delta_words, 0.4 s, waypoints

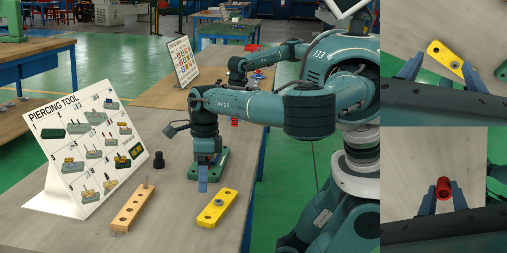R 188 495 1489, 1 100 0, 97 -1 -23, 27. L 41 461 891, 0 100 -1, -2 1 100, 74. Base. Camera 574, 1 34 94, 100 -3 0

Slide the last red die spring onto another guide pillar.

R left 64 up 60 near 144 tipaway 0 close 27 L right 0 B500500500
